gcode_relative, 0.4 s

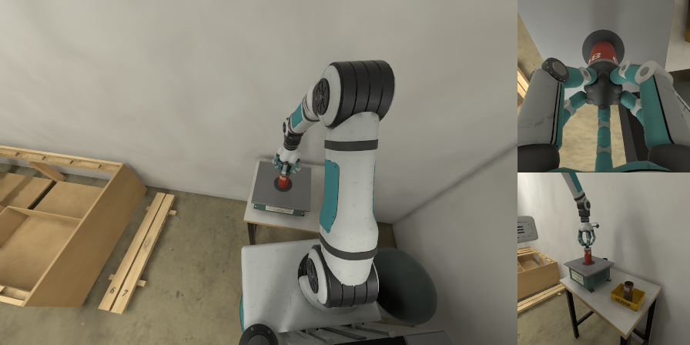R 555 -3 303, -1 0 -100, -98 -18 1, 42, tips 0 -27 145, 25 -8 145, 17 23 145, -17 25 146, -29 -9 146. Base. Camera 15 180 1061, 57 -5 -82, -9 -100 0

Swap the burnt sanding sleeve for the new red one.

G91 G1 X-0.8 Y0.8 Z0.2 A-0.1 B0.1 C1.9 S43.9
M100 (thumb) 0.0 -7.9 2.9
M100 (index) 11.9 -5.5 5.3
M100 (middle) 10.8 11.1 6.6
M100 (ring) -8.7 16.1 7.4
M100 (little) -16.4 -5.8 7.2
